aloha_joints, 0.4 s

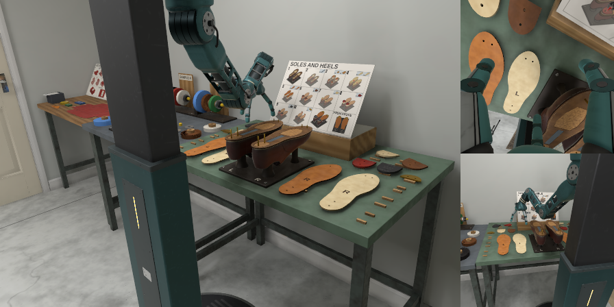R joints -18 38 79 36 -97 126, 545 221 153, -2 -1 -100, -11 -99 1, 148, tips 0 -86 152, 73 42 152, -72 42 152. Torso joints 732. Base. Camera -555 -832 553, 62 70 -35, 73 -68 -6
[-0.321, 0.660, 1.381, 0.623, -1.697, 2.199, 1.00, 0.000, -0.086, 0.152, 0.073, 0.042, 0.152, -0.072, 0.042, 0.152, 0.732, 0.000, 0.000, 0.000]

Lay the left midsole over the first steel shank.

[-0.353, 0.661, 1.062, 0.634, -1.444, 1.986, 1.00, 0.000, -0.084, 0.153, 0.073, 0.042, 0.152, -0.073, 0.042, 0.152, 0.732, 0.000, 0.000, 0.000]
